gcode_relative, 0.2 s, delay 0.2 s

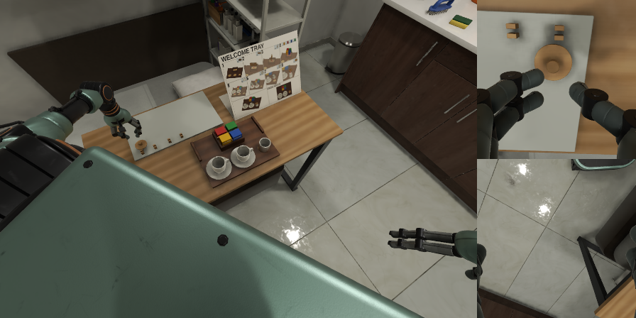R 311 -322 342, 0 0 -100, 0 100 0, 126, tips 0 -75 146, 12 74 147, -12 74 147. L 339 667 103, 0 0 -100, -82 57 0, 22, tips 0 20 145, 12 -19 147, -12 -19 146. Base. Camera 106 33 802, 42 22 -88, 46 -89 0

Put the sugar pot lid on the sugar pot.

T1 G91 G1 X1.4 Y-0.8 Z-0.6
T2 G91 G1 X1.1 Y0.0 Z-14.2 A0.0 B0.0 C0.0 S23.0
M100 (base) 0.3 -0.1 0.0
